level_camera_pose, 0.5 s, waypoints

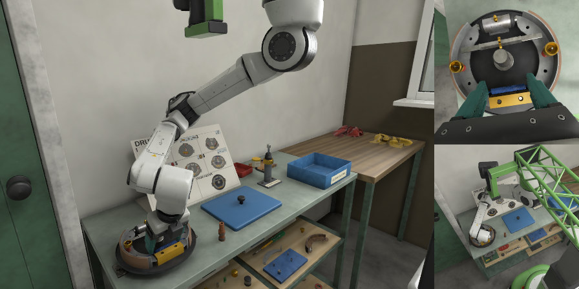R -158 445 573, -27 91 33, 78 0 63, 72. Base. Camera 1313, -1 29 96, 100 3 0
R460611393473591533578500563072 B500500500

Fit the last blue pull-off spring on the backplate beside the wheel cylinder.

R463600399474591533579500561072
